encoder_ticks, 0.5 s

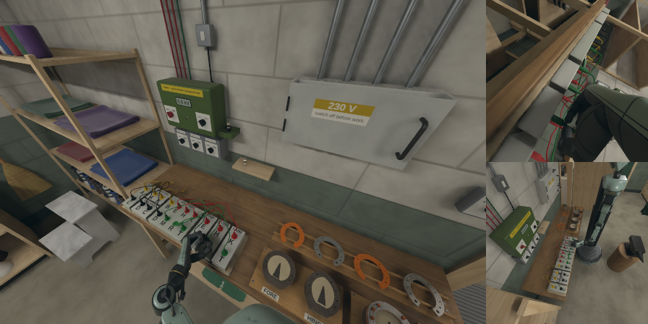R joints 16 -12 107 -78 -63 -4, 383 -334 90, -42 -89 -17, 91 -43 0, 0, tips 22 42 129, 25 69 132, 8 53 86, -13 49 76. Torso joints 645. Base. Head -62 38. Camera 71 -77 838, 37 -70 -62, -88 -47 0
2225,1914,3269,1158,1326,1998,0,22,42,129,25,69,132,8,53,86,-13,49,76,645,0,0,2048,1342,2481

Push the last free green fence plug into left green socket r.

2192,1919,3295,1164,1287,1971,11,22,35,129,24,77,131,8,53,89,-13,48,79,646,0,0,2048,1342,2481
